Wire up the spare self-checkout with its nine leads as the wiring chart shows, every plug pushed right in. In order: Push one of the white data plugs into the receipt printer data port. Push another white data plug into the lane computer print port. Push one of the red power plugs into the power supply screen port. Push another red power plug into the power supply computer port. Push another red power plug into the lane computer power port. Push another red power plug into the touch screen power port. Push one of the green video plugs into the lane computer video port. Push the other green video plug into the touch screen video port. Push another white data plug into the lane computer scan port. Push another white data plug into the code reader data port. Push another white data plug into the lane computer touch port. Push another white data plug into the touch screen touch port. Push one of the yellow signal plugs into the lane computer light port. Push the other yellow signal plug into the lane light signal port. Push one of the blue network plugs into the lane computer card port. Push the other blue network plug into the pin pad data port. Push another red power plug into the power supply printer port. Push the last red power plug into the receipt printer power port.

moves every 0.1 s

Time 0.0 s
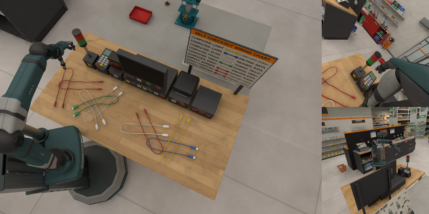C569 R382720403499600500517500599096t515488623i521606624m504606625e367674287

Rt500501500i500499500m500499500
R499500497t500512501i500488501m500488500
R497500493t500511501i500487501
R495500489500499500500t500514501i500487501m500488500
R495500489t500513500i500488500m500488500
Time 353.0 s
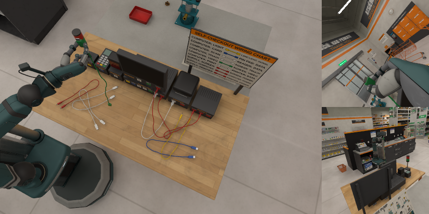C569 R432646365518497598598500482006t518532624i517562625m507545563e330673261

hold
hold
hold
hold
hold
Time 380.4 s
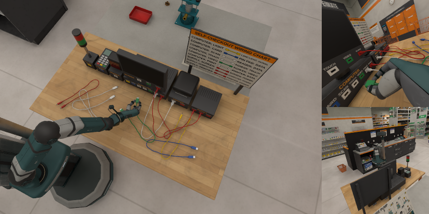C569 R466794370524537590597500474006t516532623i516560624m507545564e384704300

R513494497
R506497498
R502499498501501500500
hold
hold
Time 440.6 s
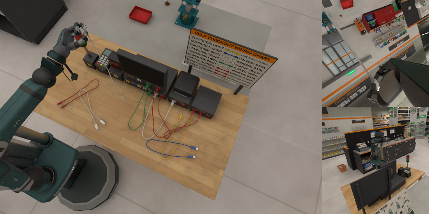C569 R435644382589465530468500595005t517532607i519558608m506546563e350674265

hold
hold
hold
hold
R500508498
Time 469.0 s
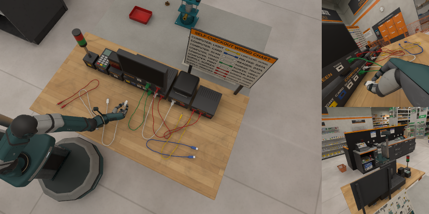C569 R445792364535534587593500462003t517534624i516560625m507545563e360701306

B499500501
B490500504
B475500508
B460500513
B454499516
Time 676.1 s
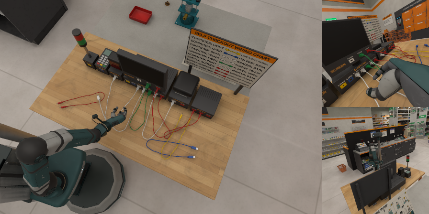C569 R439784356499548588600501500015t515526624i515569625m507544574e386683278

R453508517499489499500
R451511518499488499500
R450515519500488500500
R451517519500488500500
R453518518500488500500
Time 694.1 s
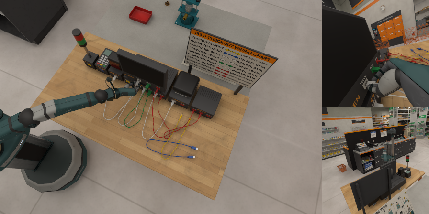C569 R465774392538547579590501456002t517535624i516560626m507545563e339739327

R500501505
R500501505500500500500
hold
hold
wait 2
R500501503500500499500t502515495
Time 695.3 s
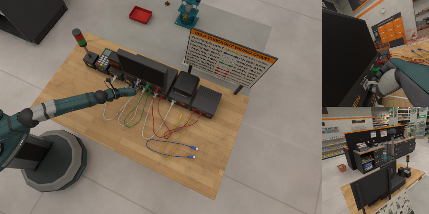C569 R465774392540545580590498456002t516535624i516560626m507545563e339737327

R499503504499500501500
R499501505499499503500
R499499505499500504500
R500499504498500504500
R501500504498499503500
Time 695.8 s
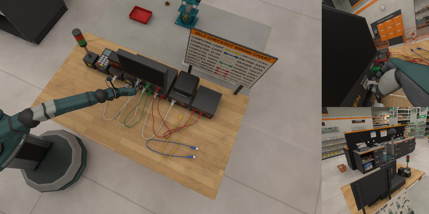C569 R465774392537549579590502456002t516535624i516560626m507545563e339739327

R501500504498500503500
R501501504
R501503504
R500503504
R499503505501500499500
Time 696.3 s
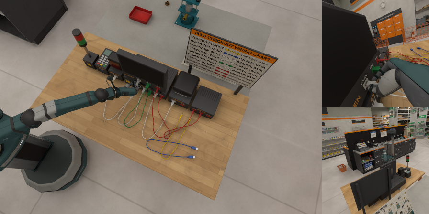C569 R466774392536550579590503456002t515535624i516560626m507545563e339742327

R499502505501500497500
R499501505501499497500
hold
hold
hold
R500501503500500500500t503511497i502486496
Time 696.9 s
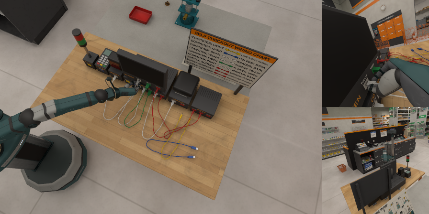C569 R466774393538548579590501456002t516535624i515560626m507545563e339740327

R500501501t503508498i502489497
Rt502507498i501491497
Rt502506499i501492498m500500501
R500502502t501505499i501494498m500499502
R500503502t501504499m500499503
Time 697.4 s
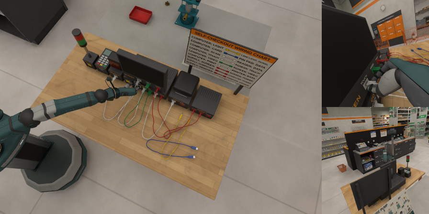C569 R466774392538548579590501456003t516534624i515561626m507544564e339739327

R500504502i501495499m499499504
R500504502t501503499
R500504502m500500503
R500503502m500500503
Rt500503500
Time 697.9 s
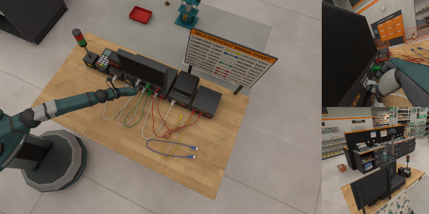C569 R466775393538548579590501456004t517534624i516561626m506544569e339740327

R500502501m500500502
Ri500496499
Rm500500501
hold
hold
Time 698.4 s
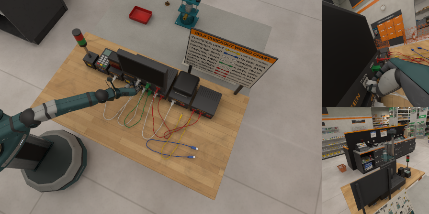C569 R466775393538548579590501456004t516533625i515561626m506544570e339740327

Rt500508497i501492497
Rt501514495i503486495m500500499
Rt502521492i504479492m500500497
R500500500t501516495i503484495
R500498500t500513496i501486496m500500497
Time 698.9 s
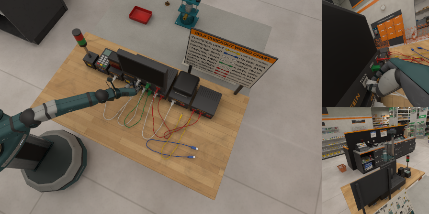C569 R466775393538548579590501456002t517534624i517560626m507544568e339740327

R500497501t499510497i500489497m500500497
Rt500510497m500500497
R500498501m500500497
Rt502512496i502486495m500501498
Rt502514495i503484494m500501498
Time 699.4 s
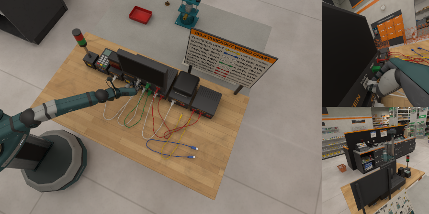C569 R466775393538548579590501456003t516534624i515560626m507544564e339740327

Rt502516494i503482493
Rt502519494i503481493
Rt503520493i504479492
Rt503521492i504478491
Ri504479491
R499499501t502519493i502479492
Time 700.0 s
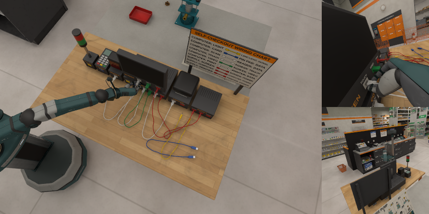C569 R466775393538548579590501456002t516535624i516560626m507545563e339740327

hold
R499498501t502518494i503481493
hold
R500498502t502517494
hold
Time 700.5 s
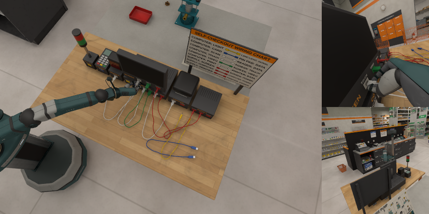C569 R466774393538548579590501456002t516535624i515560626m507545563e339740327

R500499504
R500500505
R500500506
R500500507500499499500
hold
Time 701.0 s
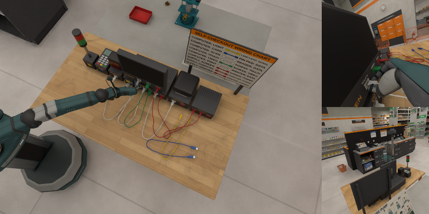C569 R466774394538548579590501457002t515535624i515560626m507545563e339742328

R499501506
R499501506
hold
hold
R500501507t505520492i505477490
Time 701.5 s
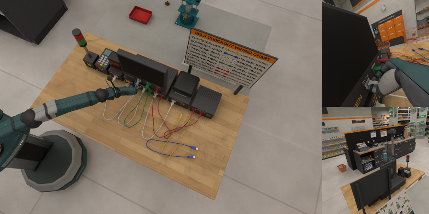C569 R466774394538548579590501457002t514536624i515561626m507545563e339742328

R500501509t506531485i507466482m500500501
R500502508t507537480i506460476
R502501502t504529483i499475484m500501500
Rt508527485i503476484m500500499
R502501498t506486506i497514508m500499511
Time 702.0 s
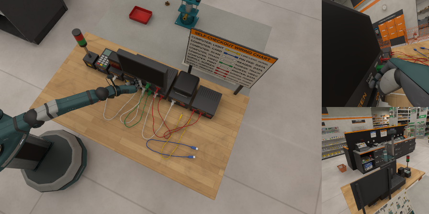C569 R466774397537548580591501458000t510553616i520535615m507545563e340747329

hold
Ri497515509
Rt507494504i498509505
R500500501t508509497i501497497m500500498
Rt507493504i498510504m499500500
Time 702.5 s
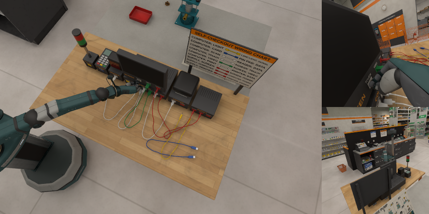C569 R466774396537548580591501458000t509549620i519540621m507544574e340747329

Rt507494504
Rt505493504i498510505m500500501
Rt506495502i500507503m500500499
Rt506493502i500508503
Rt505487503i499514504m500500499
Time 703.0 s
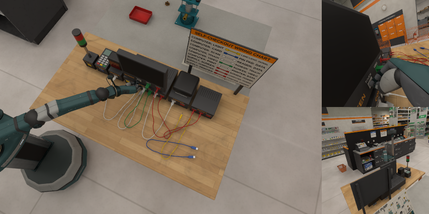C569 R466774396537548580591501458000t508548621i519543623m506544573e340747329

Rt505481503i499521504m500500501
Rt504480503i500523504
Ri500522504
Rt501493500i499517502
Rt501498500i498515501
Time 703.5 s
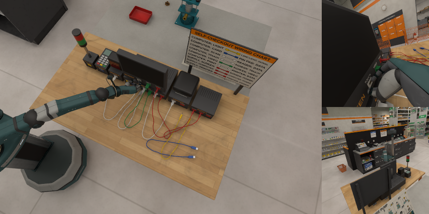C569 R466774396537548580591501457010t512527623i518562625m506544574e340746328

Ri497514501
Rt502500501i497510501
Ri496506500
Ri496503500
Rt501501500i497500499
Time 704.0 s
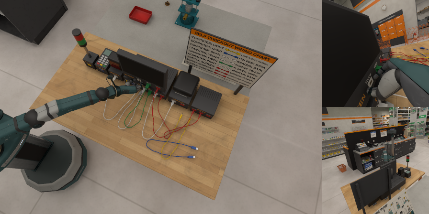C569 R466774396537548580591501458016t514527624i514573626m506544574e340747329

R498500497t501502500i499500500
R496501489500501500500t501506499i501493499m500500499
R494500481500502500500t501511498i502488498m500500497
R493500479500502500500t501512497i502486497
R494501484t500497501i500501501m500500502
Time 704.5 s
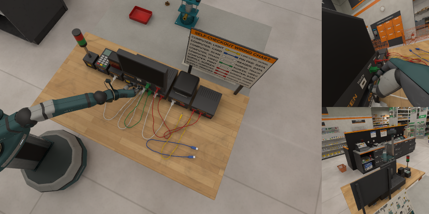C569 R464774389539547579590500455000t516538622i516561623m506544571e338734326

R496501492t500491502i500503502m500500502
Ri499504502m500500502
Rm500500501
hold
R498499496500500500500t500501500i500498500
R493498489500501500500t500502500
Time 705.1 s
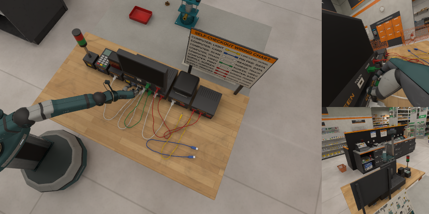C569 R463775388539548579589500455011t515528625i515566626m506543574e337731325

R488497481500502500500
R484498476500502500500
R480500474500502500500
R476502475500502501500
R470505475500502501500
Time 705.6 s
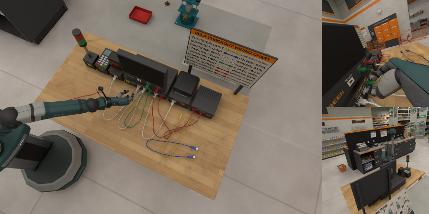C569 R455774376542547577588500452009t516530625i515564626m506543574e331715320

R464509474500502500500
R460513473
R458514474500501501500
R458515476500501501500
R459515477500501500500
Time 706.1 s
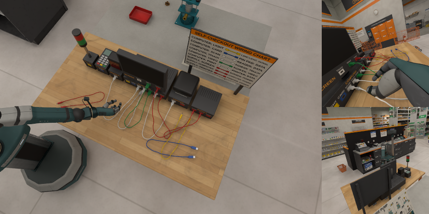C569 R435780362545547576586500449009t516530625i515564626m506543574e322701314

R464513480500501500500
R473509485500501501500
R484506492
R494503497
R499501500
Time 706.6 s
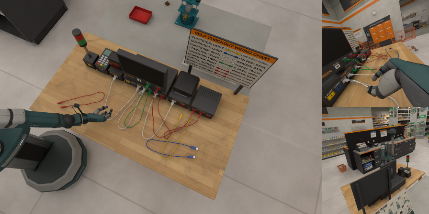C569 R423784355546547575585501447009t516530625i515564626m506543574e318696311

hold
hold
hold
R505505500t500503499i501497499
R512511501t500507498i501492498m500500498
R521519502499500500500t500502499i500497499m500501500
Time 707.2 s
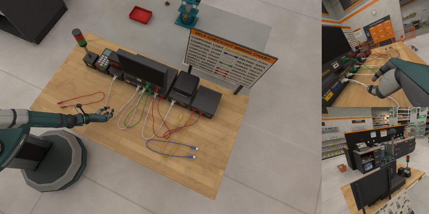C569 R426788356546548575585501447003t516534623i516560624m506543573e320698312

R527523503499501500500t500505499i500495499m500500499
R529525502t501508498i501493498m500500497
R527525502t501510497i502491497
R521522501t499495501i499505501m500500502
R514518499t499497501i499503501m500500503
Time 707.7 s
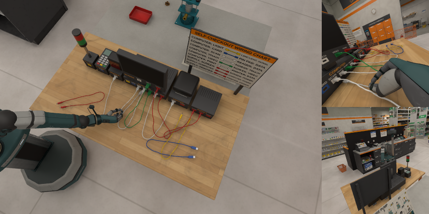C569 R439800357547548574585500447000t516538622i517556623m506543572e331712315

R507514498t499492503i498508503m500500503
R503514498t500501500i500499500
R501513499500500500500t501507498i501493498m500500497
R500513499t500499500i500501500m500500501
R500507499m500500501
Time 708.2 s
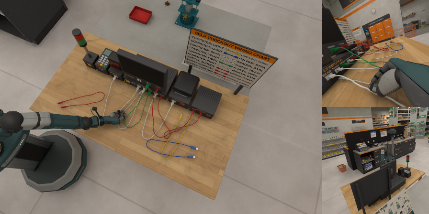C569 R440806357547548574584500446000t516538623i516556624m506543573e334717315

Rt499494502i499506502
Rt498495501i499504501
Rt498496501i499503501
Rt498503501i500498501
hold
Rt499505500i501496500
Rt499507500i501494500
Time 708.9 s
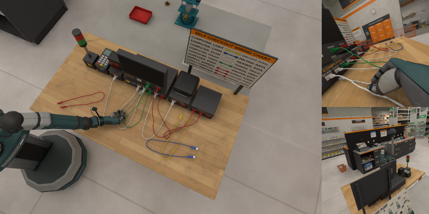C569 R440806357547548574584500446000t517536625i516558626m506544574e334718315

Ri501494500
Rt498506499i500494499
Rt498507499i501493498
hold
Rt498506499
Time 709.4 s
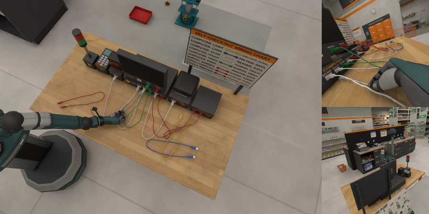C569 R440806357547548574584500446000t517542626i517552626m506544574e335718315

Rt498505498i500497499
Rt499512495i502489496m500500498
Rt500518492i503483493m500500497
Rt500520491i503481491m500500497
Rm500500497
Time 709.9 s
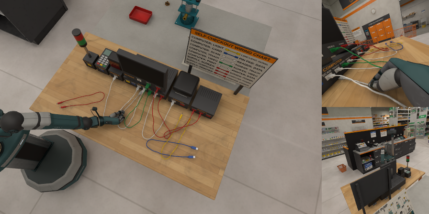C569 R440806357547548574584500446000t517542625i517552626m506544572e335718315

Ri504481492m500500497
Rm500500497
Rm500500497
Rm500500497
R499501499m500500497
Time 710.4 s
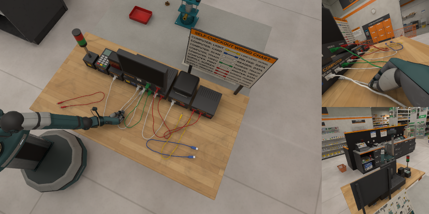C569 R440806357547548574584500446000t517542625i517551626m506544567e335718315

R496501493500501501500m500500497
R491501485m500500497
R486501479499502501500m500501498
R484501476499503501500m500501498
R483501474499503501500
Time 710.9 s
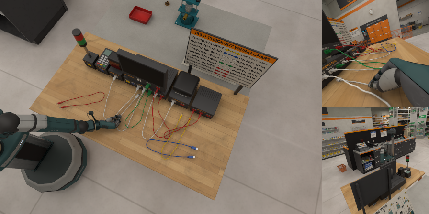C569 R435806348549549572582501443000t517543625i517551626m506545563e333714312

R483501473499503501500
R483501473499503501500
R483501473499503501500
R483500473499503501500
R483500473499504501500
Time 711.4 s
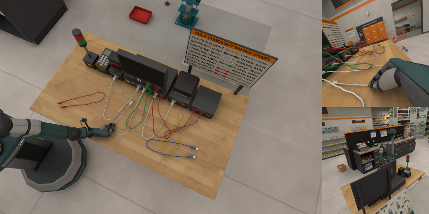C569 R426806334553551568579500438000t517543625i516552626m507545563e330708307

R483500473499504501500
R483500474499504501500
R483500474499504501500
R484500475499504501500
R486500478499503501500t500517493i503483493
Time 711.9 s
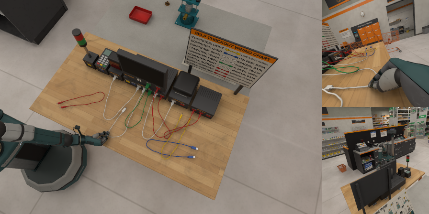C569 R418806321557553563574501433000t517543625i516552626m507545563e327703302

R489500483500503500500t500519492i503482492
R494501490500502500500t500517493i503483493
Rt499511496i500489496
Rt499509497i499491497
Rt499510496i500489496
Rt500512495i502487495
R501501499t500515494i503485494
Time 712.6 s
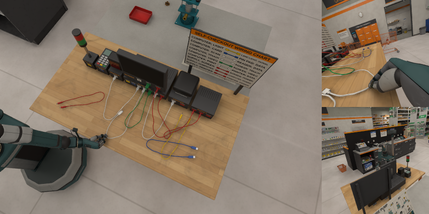C569 R416806317558553562573500432000t516542624i517551626m507545563e326701300

R506501495500501500500t500517493i503483493
R513501491500502500500t501519493i503482492
R519501488500502500500t500517494i501484493
R522501486500503500500t500515494i501486494
R523501484500503500500t501518493i503484493
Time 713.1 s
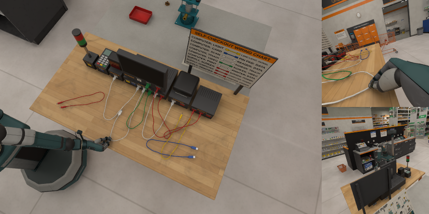C569 R424806312560553560570500429000t516542625i517551625m507545563e328704298

R523501483500503500500t501519492i504482492
R523501483500503500500t501520492
R523501483500503500500
R523501483499503500500
R518501484
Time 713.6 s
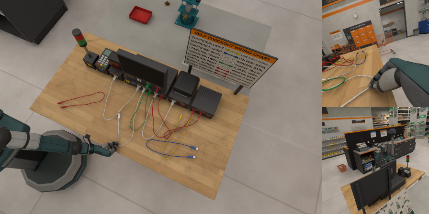C569 R435806305563553557567500426000t516542625i517551625m507545563e332708295

R502501490500502500500
R484501496
R474501501500500500500i504481492
R473501503
R476501503
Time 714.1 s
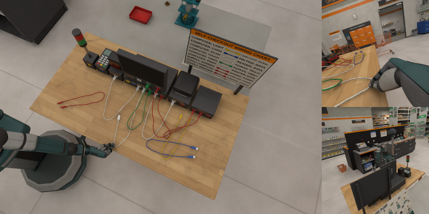C569 R427806304563553557567500425000t516543624i516552626m507545563e330705294

R480501503500499501500
R487501503
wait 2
R500501501500500500500
hold
Rt501510495i502488495m500500503
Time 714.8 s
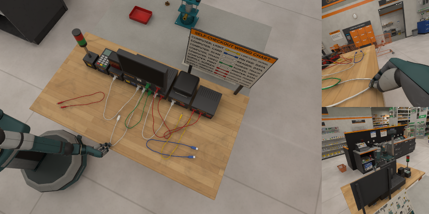C569 R423806304563553557567500426000t516543624i516552626m507545563e328703294

Rt500494499i500504499m500499506
Rt500483500i499515500m500499510
Rt499482501i498517500m500499508
R499501500t499482501i498519500m500498504
Rt499493500i498515500m500500502
